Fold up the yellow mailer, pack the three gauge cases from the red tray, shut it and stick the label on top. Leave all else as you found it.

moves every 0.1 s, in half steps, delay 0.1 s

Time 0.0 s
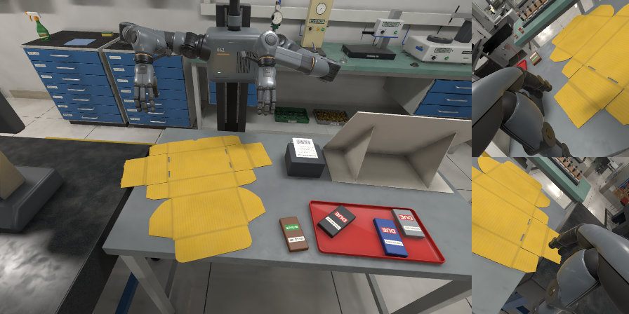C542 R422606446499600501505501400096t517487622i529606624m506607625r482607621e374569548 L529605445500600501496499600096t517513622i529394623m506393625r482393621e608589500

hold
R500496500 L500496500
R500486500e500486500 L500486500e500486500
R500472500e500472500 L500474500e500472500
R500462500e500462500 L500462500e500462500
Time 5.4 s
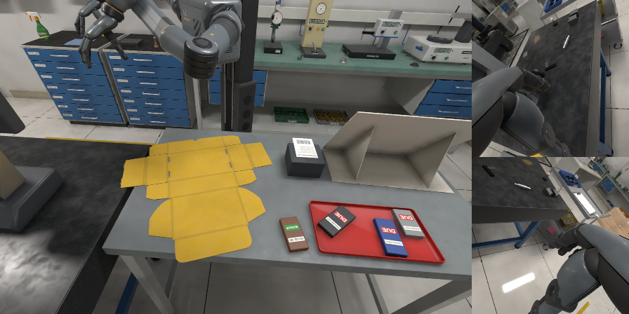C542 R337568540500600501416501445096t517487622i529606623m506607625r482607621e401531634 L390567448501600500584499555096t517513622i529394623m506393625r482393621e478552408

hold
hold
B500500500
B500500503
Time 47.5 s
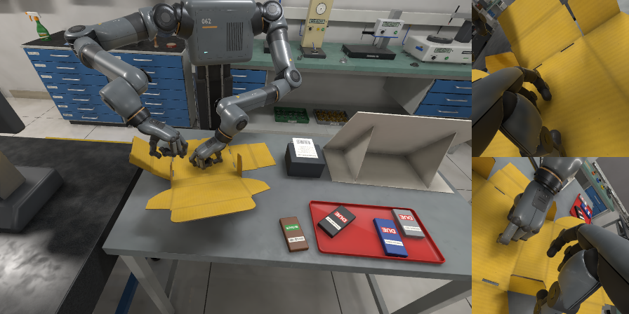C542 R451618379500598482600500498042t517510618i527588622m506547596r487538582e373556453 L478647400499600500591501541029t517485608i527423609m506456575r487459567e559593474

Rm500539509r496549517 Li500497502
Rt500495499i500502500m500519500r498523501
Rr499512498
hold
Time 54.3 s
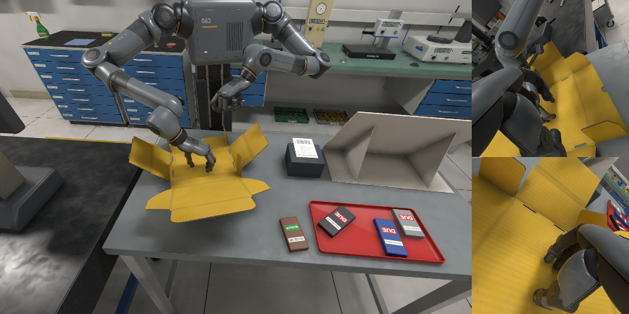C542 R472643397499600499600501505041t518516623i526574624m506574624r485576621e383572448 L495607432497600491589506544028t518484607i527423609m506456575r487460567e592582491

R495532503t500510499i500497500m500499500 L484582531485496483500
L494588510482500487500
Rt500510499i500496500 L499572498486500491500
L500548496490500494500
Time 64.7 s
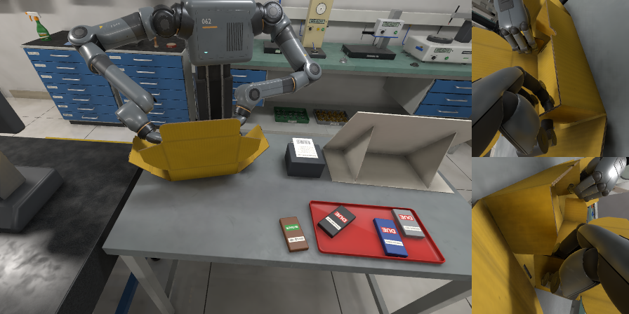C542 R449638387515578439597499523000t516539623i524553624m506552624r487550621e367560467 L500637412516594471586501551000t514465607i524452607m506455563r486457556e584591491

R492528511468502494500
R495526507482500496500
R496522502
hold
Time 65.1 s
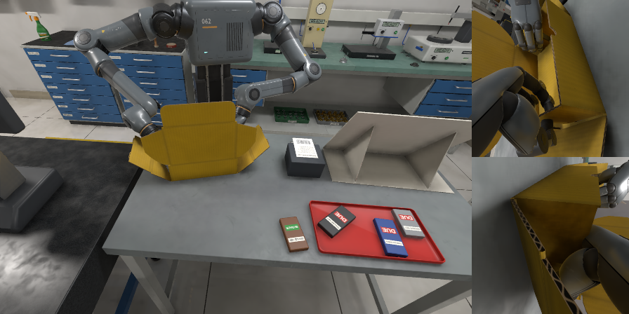C542 R448640389518564425597500523000t516539623i524553624m506552624r487550621e365564475 L500637412516594470586501551000t514465607i524452607m506455563r486457556e584591491

hold
L501514502t509482490i499512493
L501510502t504494497i500504498
L503504501t500501500i500499500
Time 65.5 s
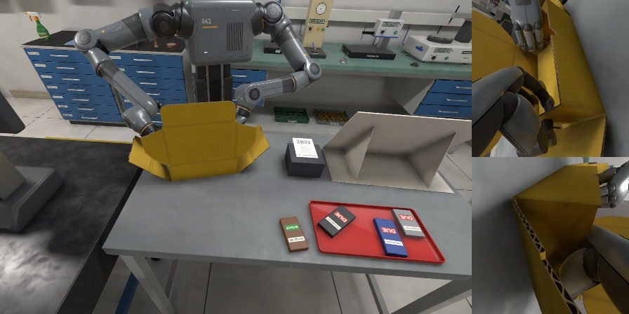C542 R448640389518564425597500523000t516539623i524553624m506552623r487550621e365564475 L500637412516594471586501551000t513465607i524452608m506455563r486457556e584591491

L503498501t500501500
L503490501t500502500i500498500
L504482500t500503500i500498500
L505472502t501506499i501493500m500500502r500501502
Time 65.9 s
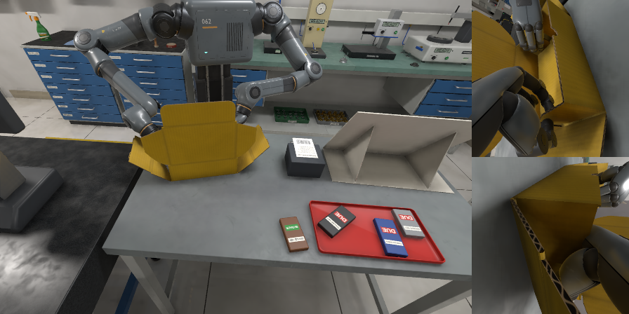C542 R448640389518564425597500523000t516539623i524553624m506552623r487550621e365564475 L501636413517594471586500551000t513467607i524450608m506455563r486457556e585590491

L506460504t502510501i501486501m500501506r500501505
L512438501t503508501i501486501m500500506r500502506
Rt507531485m500493497r500495498 L521422498503502501500t503503501m500500506r500502506
L537430497506506504500t502499500m500500506r500501505
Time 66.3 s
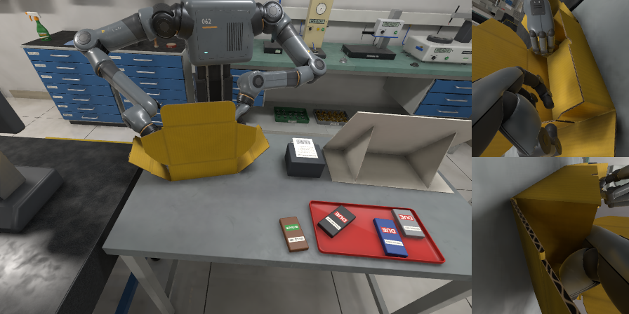C542 R448640389518564425597500523000t516539623i524553624m506552623r487550621e365564475 L504624414517594471586500551014t516476608i526436609m506456569r487459562e588587491

L552448496511510508500r500500504
L570470496514516513500m500501504
L582484494517520516500
L589492494520522517500m500500501
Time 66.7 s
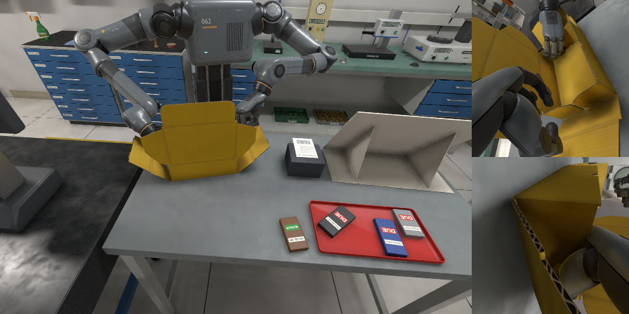C542 R448640389518564425597500523000t516539623i524553624m506552624r487550621e365564475 L516614414508597477590503543013t517474608i526434609m506456574r487460566e598575493

L589492494520522517500
L587492494520520517500
R495518498 L578492494518520518500
L561494496514518515500
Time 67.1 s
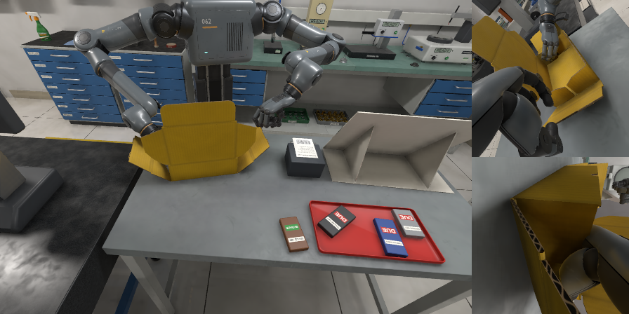C542 R448640389518564425597500523000t516539623i524553624m506552624r487550621e365564475 L535612414493599490595510529013t517474608i526434609m506456575r487460566e605565499

L540498495512512510500
L518500495
hold
hold
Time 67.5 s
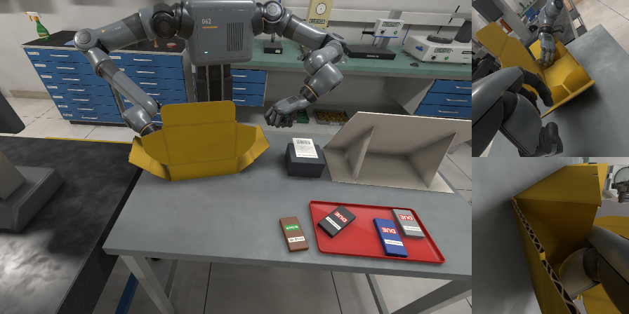C542 R448640389518564425597500523000t516539623i524553624m506552624r487550621e365564475 L542611414486599497596515522013t517474608i526434609m506456575r487460566e605564499

L501502497
hold
Lt500502504i500496506m500500504r500500501
Lt500512512i501484514m500497520r500502513
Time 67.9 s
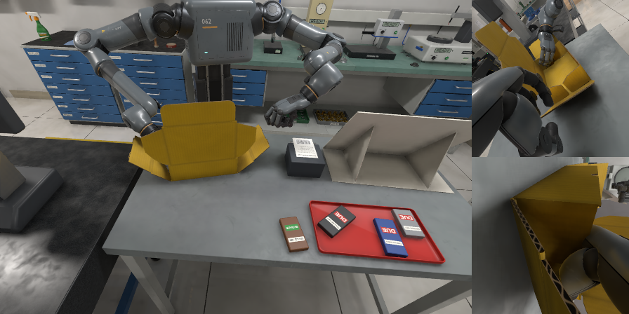C542 R448640389518564425597500523000t516539623i524553624m506552624r487550621e365564475 L542611414486599497596514523013t517474608i526434609m506456575r487460566e605564499

Lt500524515i502469515m500475541r500487540
Lt500530511i503469509m500451544r497458553
Lt500528503i502477501m500442529r495433539
Lm500459509r496450516
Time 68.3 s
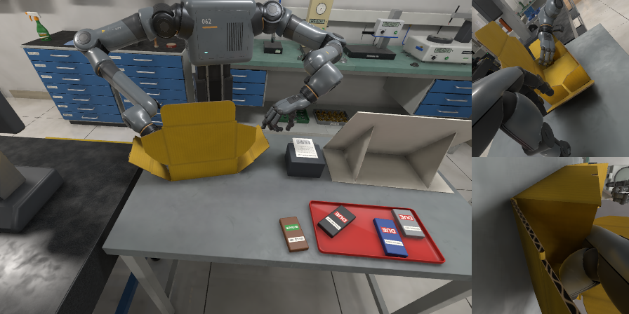C542 R448640389518564425597500523000t516539623i524553624m506552624r487550621e365564475 L542611414486599497596514523060t517496623i528404625m506436615r487450606e605564499

Lm500479500r498474501
Lm500493499r499489498
Lt500498501i500502501m500503500r500500499
L498504496t500492502i499508501m500510500r501508499
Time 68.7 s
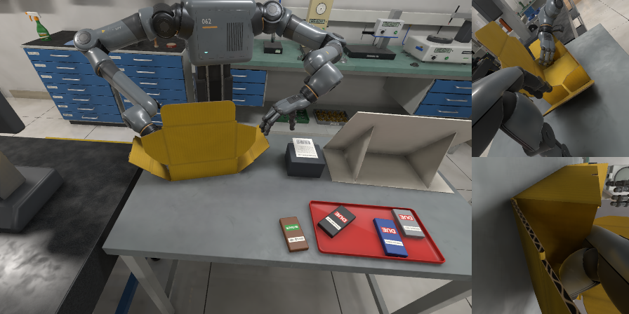C542 R448640389518564425597500523000t516539623i524553624m506552624r487550621e365564475 L542611414486599497596514523096t517513622i529396624m506393625r482396622e605564499

L499504498t500489502i499511501m500512500r501511499
L500506500499500503500t500487501i499511500m500512500r501511500
L501506502i499509499m500512500r501512500
R496518497 L499510503500500504500i499509499m500512500r501512500
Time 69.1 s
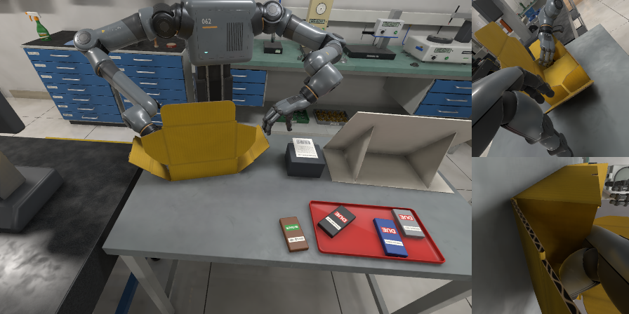C542 R448640389518564425597500523000t516539623i524553624m506552624r487550621e365564475 L542612414485599497596515523077t517501624i528409625m506408625r483408621e605565500

L500512504500500504500i499510500m500512500r501512500e503500510
L499514507498500505500t500498498i499512500m500512500r501511500e504500512
L499516507499500507500t500492499i499510500m500505500r500505500
L500518509499500507500t500489500i500505500m500505500r500504500
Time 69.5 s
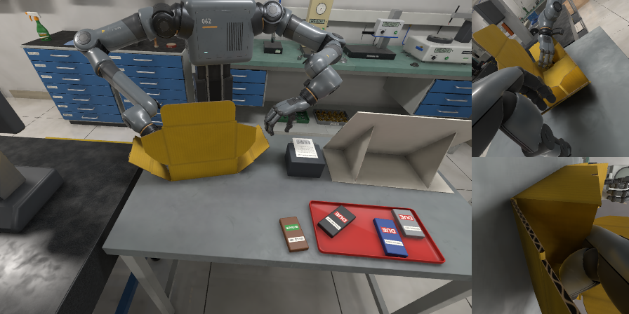C542 R448640389518564425597500523000t516539623i524553624m506552624r487550621e365564475 L542614416482598496596519522057t517496624i526422625m506422625r485423621e606565502

L501518511497500508500t500488500i500503500
L501520511498500510500t500498500i500502500
L499524507498500510500t501488499i499509499m500505499
L498524501498500510500t500497500i500501500m500501500
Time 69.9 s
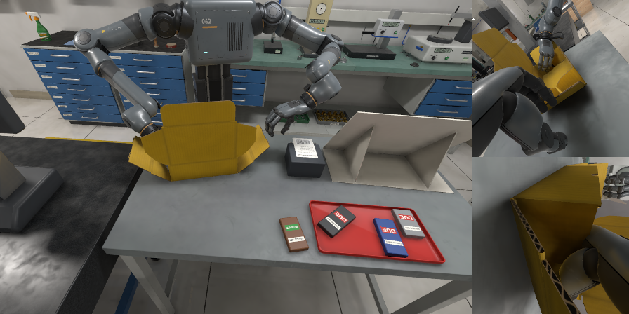C542 R448640389518564425597500523000t516539623i524553624m506552624r487550621e365564475 L542617419476597494594525522043t517485624i526426625m506425625r485425621e606567506

L499524498498500510500t500493499i500502499m500502499
L498526496500500509500t499500500i500496500m500498500
L498526496499500507500
L498524496497500508500
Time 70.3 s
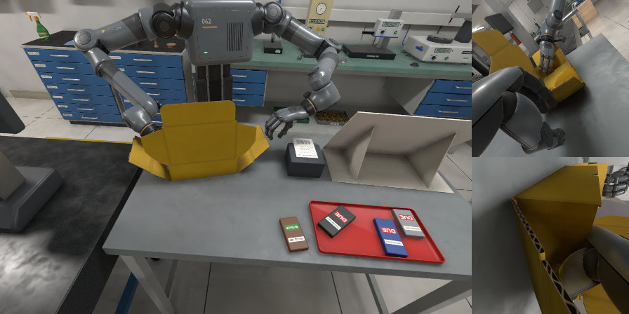C542 R448640389518564425597500523000t516539623i524553624m506552624r487550621e365564475 L542623420468595493592533522035t517479623i526428624m506427624r485426621e605572508

L498526496498500510500
Rt508531484i498479489m500494497 L498526496498500510500t500501500
L498526496497500508500
L498526496497500508500
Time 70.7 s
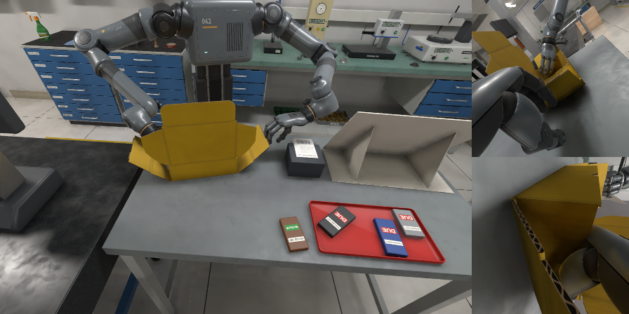C542 R448640389518564425597500523000t517539623i524553624m506552624r487550621e365564475 L541628419462592491589539521037t517480623i526427624m506426624r485426621e603576509

L498524496498500510500
R495518498 L497526495500500509500
L495524496498500510500
L490518494497500511500
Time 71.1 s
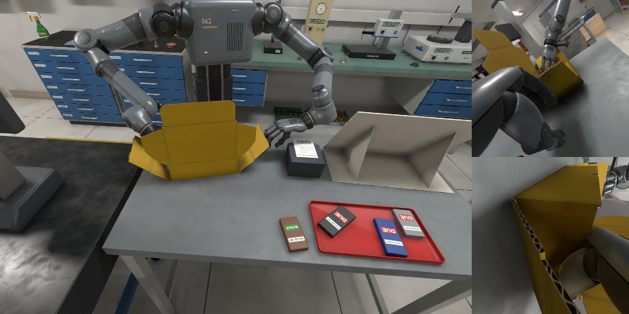C542 R448640389518564425597500523000t517539623i524553624m506552623r487550621e365564475 L541633419455589490586546521038t517480623i526427624m506426624r485426621e601581509

L483510493497500511500e490512494
L471494488
L459478481501500502500
L453470479
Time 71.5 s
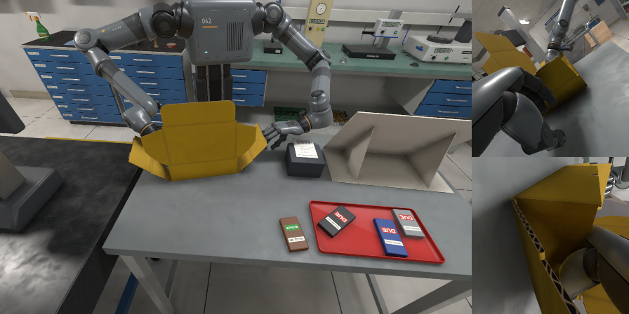C542 R448640389518564425597500523000t517539623i524553624m506552623r487550621e365564475 L536633418450586488583552520038t517480623i526427624m506426624r485426621e599583508

L451468478
L444464475
L438458471497498499500
L435470470489494497500e497494477
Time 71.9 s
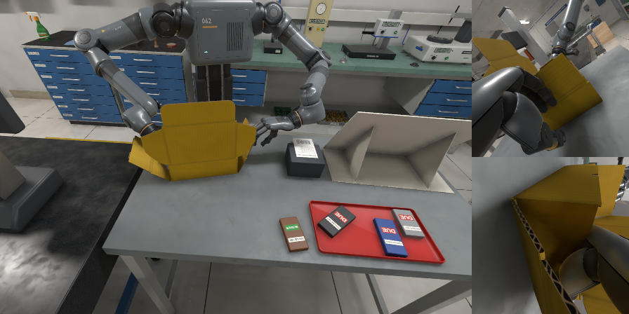C542 R448640389518564425597500523000t517539623i524553624m506552623r487550621e365564475 L524625413450586488583551520038t517480623i526427624m506426624r485426621e597583503

L433486474482488496500e495500487
L433506478477486494500e491510496
L433522483476486497500e487516497
L443530486482490500500m500499501
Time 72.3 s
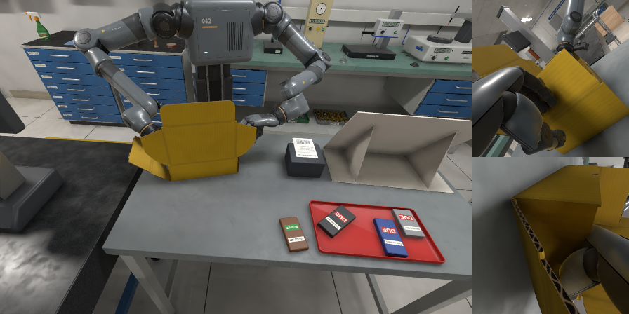C542 R448640389518564425597500523000t517539623i524553624m506552623r487550621e365564475 L510623408455585472584551520037t517480623i526428624m506427624r485426621e596583499

L459534490490494503500i500495501
R495520498502502499500 L474528493496498505500i501492502
Li501494502
Rt505531484i498481491m500492496
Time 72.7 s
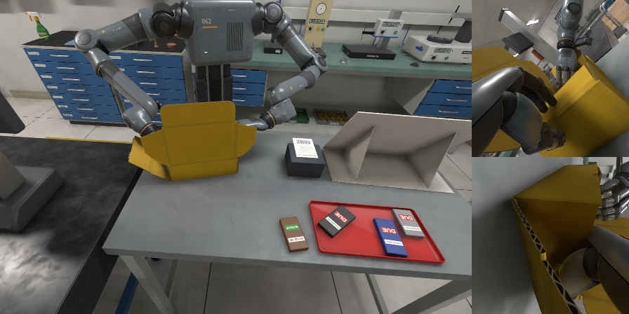C542 R448640389518563425597500523000t517539623i524553624m506552623r487550621e365564475 L503627407454581465581555519038t517480623i526426624m506426625r485426621e592587499

hold
hold
L500518487500498487500t500498500i500502499m500504499r500503500
L499528480498498474500t500495500m500506499r500505500
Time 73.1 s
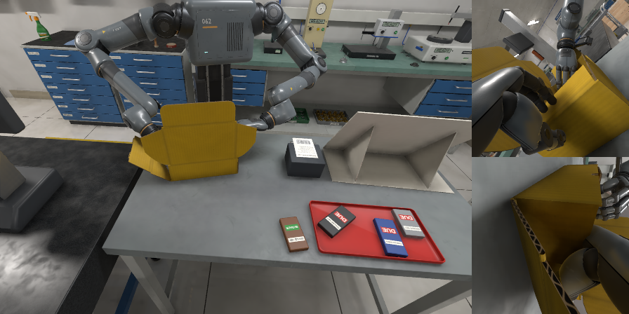C542 R448640389517564425597500522000t516539623i524553625m506552623r487550621e365565476 L503628407454581464582555519040t517480623i526423626m506426625r485426621e592588499

L501534479496498471500m500501499r500505500
L502536483496496471500t500496500i500501500r500505500
R496518497 L503536487496496471500t500497500m500499500r500505500
L500532491496496471500t500497500i500500501r500505500
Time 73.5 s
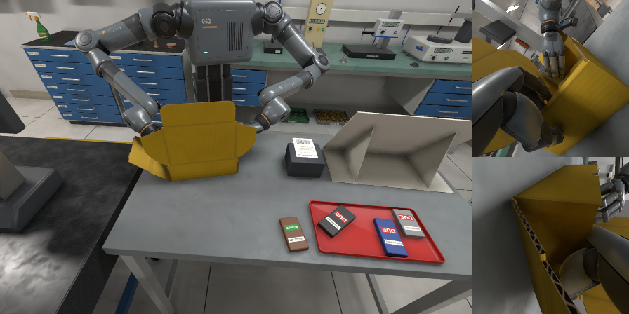C542 R448640389517564425597500522000t516539623i524553625m506552623r487550621e365565476 L502633404472587460591538518034t517475623i526424625m506427624r485432621e592584494

L502532495496498471500t500497500i500501500r500500499
L503532496494498471500t500501500r500498500
L505532497494498471500t501489497i499508498m500503499
L504528498494498471500t503477492i499515497m500507498r500503499
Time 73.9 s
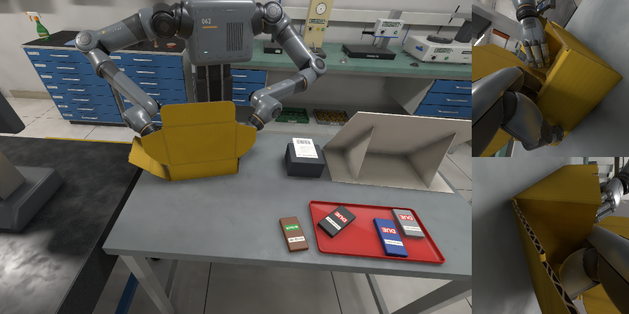C542 R448640389517564425597500522000t516539623i524553625m506552623r487550621e365565476 L503638403490589455596520518032t517474623i526424625m506427624r485431621e589587492

L504524498493500470500t504469487i498520495m500510497r500505499
L499520498495500473500t504475489i499515496
L494516496498500483500t504477491i499512497m500506499r500503500
R495518498 L494516496504500494500i499512497r500503500
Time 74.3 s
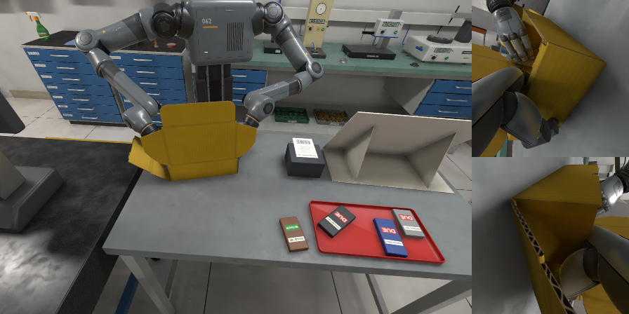C542 R448640389517564425597500522000t516539623i524553625m506552623r487550621e365565476 L504641403507587450598502518010t516462620i525435622m506435622r486435620e586590492

L495516496518502500500t504477491m500505500
L496516493531502504500t505477490r500503499
L495514491534500505500t505476489i499510497m500504499
L495514494531500504500i499511497m500505499r500502500
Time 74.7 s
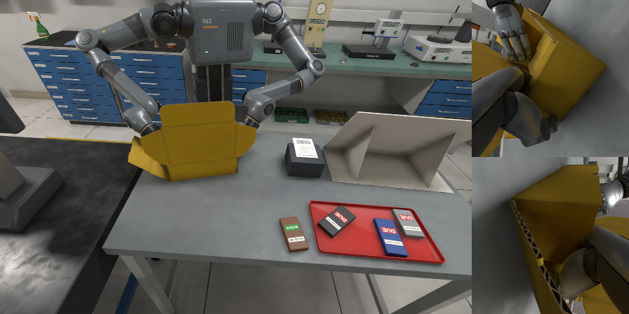C542 R448640389517564425597500522000t516539623i524553625m506551623r487549621e365565475 L504641403506592462599501517004t516459620i525439622m506438622r486438620e585587488

L493516495520500503500
Lm500504499
Rt507531484i498480490r500496498 Lr500502500
L494518496r500503499
hold
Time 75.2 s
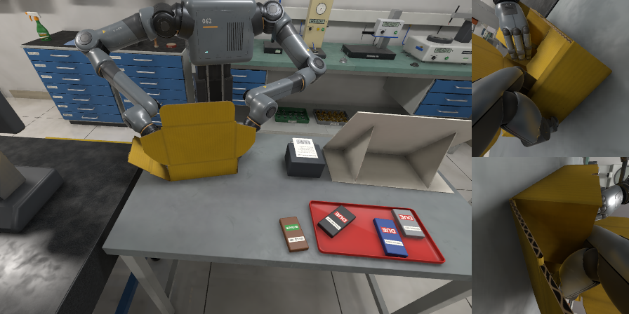C542 R448640389517564425597500522000t516539623i524553625m506551623r487549621e365565475 L504641403504596471598501517004t516460620i525440623m506439622r486439620e584584483

hold
R495512498503500501500t503517494i499490496m500496499r500498499 L493518499491500496500
R496506500505500502500t499500500i500499500m500499500r500499500 L493516499477500494500
R497502499t500499500i500501500m500501500r500501500 L494516501470500493500
R497498499t500499500i500501500m500502500r500502500 L497514504470500493500
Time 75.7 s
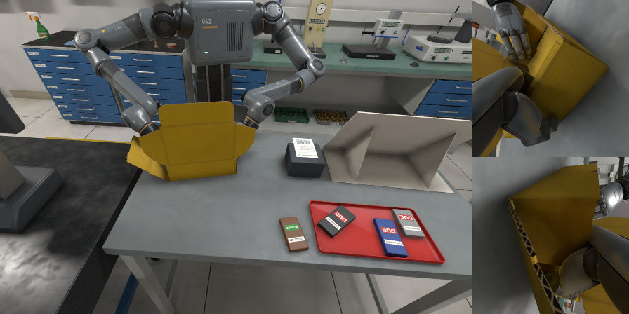C542 R448640389517565426597500522000t516538623i524554625m506551624r487549621e365564476 L503641403506592462598501517004t516459620i525440623m506439622r486439620e585586486

R499498498t500499499i500502499m500503499r500503500 L500512504470500493500
R498498496t501499499i500503499m500503499r500504500 L501512502468500494500
R498498496t501492499i501510499m500510500r499511500 L501510502465500493500m500505498
R497496499t501486500i501514500m500514501r499515500 L503508501467500492500
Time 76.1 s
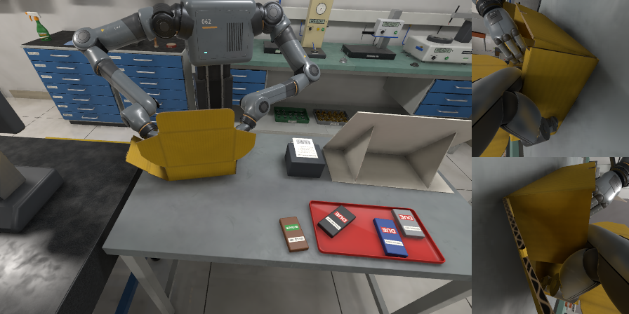C542 R447639389517565426598500522004t516535623i524557624m506555623r487553621e365563476 L503641403510579439599501517004t515459620i525440623m506438623r486438620e585593495

R497494504t500484501i501516501m500514501r498518500 L505510502476500492500t505475489i499512496m500507498
R498494505t500490501m500512501 L507518501486500494500
R498498501r499508500 L508528498
R499500498 L510534497492500497500t505474488i499513496
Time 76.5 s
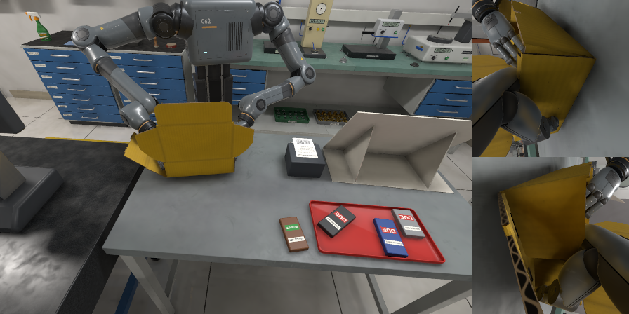C542 R447638390517565426598500522036t516520623i526573625m506571624r485571621e364562476 L502639403511571431599501517004t516459621i525440623m506438624r486438620e583598501

Rr500502500 L510538497
L511540499
L511538499
hold
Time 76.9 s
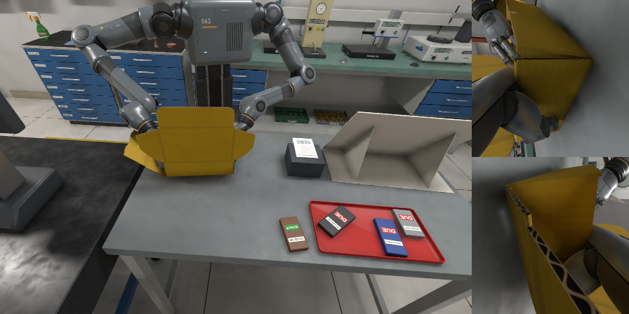C542 R447638390517565426597500522038t517519624i526574625m506574624r485574621e364561476 L502641403511573432599501517004t515459622i525440623m506438624r486438620e582598500

hold
L512540498t505476488i499512495r500503499
R498502496 L512542498t505480491i499510497m500506498
Lt504482492i499508497m500505498r500502499
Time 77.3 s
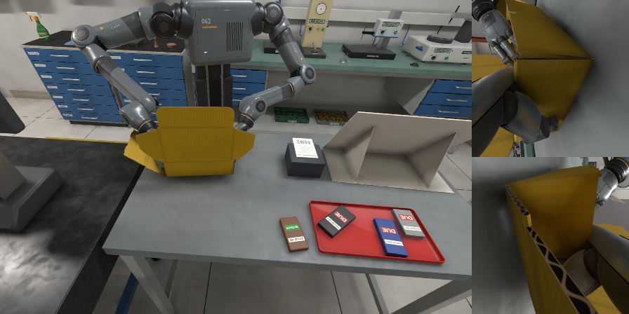C542 R447638391517565426597500522038t517519624i526574625m506574624r485574621e364561476 L502641403511573432599501517004t515460622i525440623m506438624r486438620e582598500

R500502496 Lt504484494i499507498m500504498
Lt504486494i500506498r500502500
L513538500t504486495m500503498r500501500
L515526499t504487495i500505498
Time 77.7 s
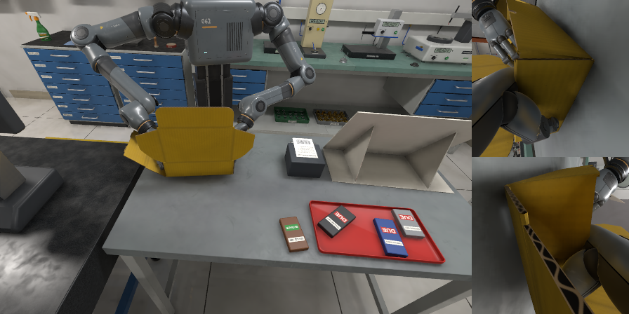C542 R446638391517565426597500522038t517519624i526574625m506574624r485574621e364560476 L501641403511573432599501517005t515460622i525440623m506438624r486438620e582598500

L515512499r500502499
L512510498t503488496m500503499
R503500501 L512510498m500504499
Lr500501500
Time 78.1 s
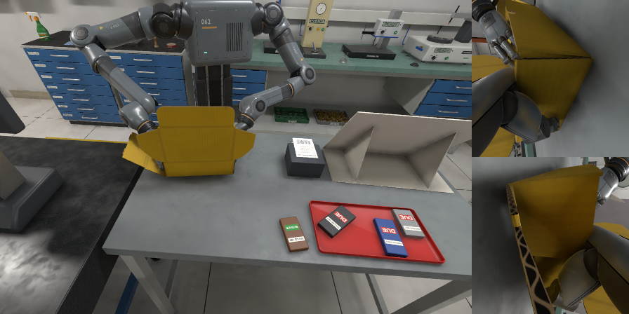C542 R446638390517565426597500522038t516519624i526574625m506574624r485574621e364560476 L502640403512572431599500517005t516460622i525439623m506438624r486438621e582598501

Rt501500500
Lt502487495
R500494504506502504500 Lt504478490i499512496m500507497r500504499
R497480515515504508500 Lt504473486i499515495m500509496
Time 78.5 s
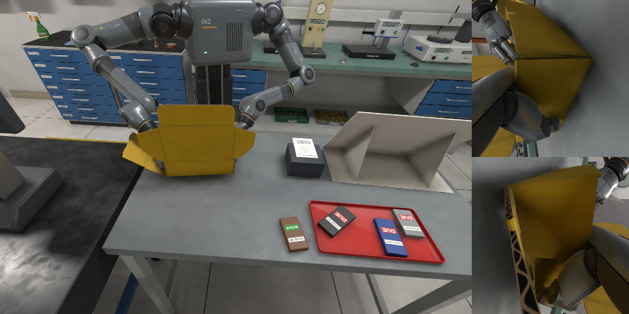C542 R446638390517566427598500522038t517520623i526574625m506574624r485574621e364561476 L502640403512571430599501517005t516460622i525439623m506438624r486437621e582599501

R494464523523508513500 Lt504473486r500504499
R493454530527512518500e492478515 Lt504473486i499515494r500504499
R489452531530512518500e491458505
R483452529531512516500 L508514498i499516494
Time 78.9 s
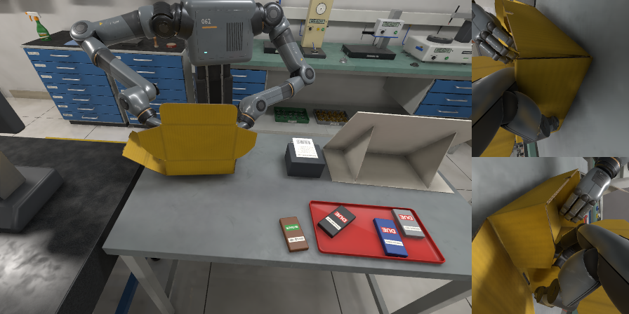C542 R445630397504579439598507516038t517520624i526574625m506574624r485574621e363558480 L502640403511571430599501517004t516459622i525439623m506438624r486439621e582598501

R475456517532510510500 Lr500504499
R464460505536508504500e502430483 Le492512515
R451460492537506497500e501470497 Le491512514
R442462483537504492500
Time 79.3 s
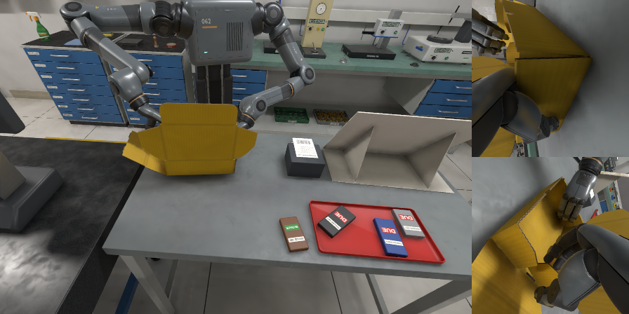C542 R438621401495592460599510512038t517520624i526574625m506574624r485574621e362543477 L502640403511571430599501517004t516459622i525439623m506439624r486439621e582598502

R439464477537502488500
R437464474537502488500
R435468475535502489500
R432472477532502488500e506508477
